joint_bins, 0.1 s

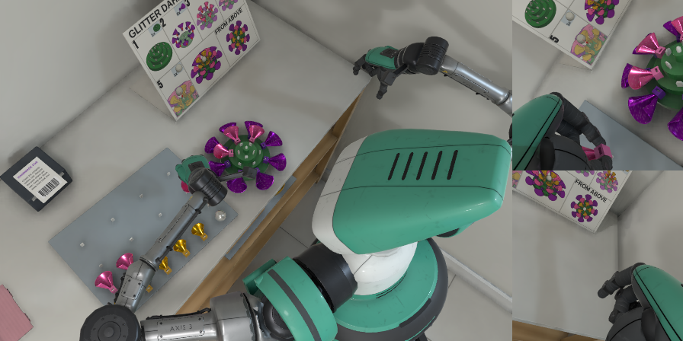R joints 104 103 -65 138 -91 80 -143, 387 -331 1032, -1 -1 -100, 100 -1 -1, 52, tips 15 1 125, 15 92 126, 6 43 74, -10 40 66, -22 39 59. L joints 116 69 -105 138 60 -66 60, 442 155 905, 0 4 -100, -96 27 1, 1, tips 15 -36 124, 16 -60 126, 7 -45 64, -10 -42 56, -22 -41 51. Torso joints 188. Camera 27 384 1938, 31 -32 -89, -59 -80 8

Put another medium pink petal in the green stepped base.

127 128 127 128 127 127 128 137 128 128 128 128 128 128 128 128 128 128 128 128 128 128 128 125 94 130 115 129 102 171 0 128 128 128 128 128 128 128 128 128 128 128 128 128 128 128 130
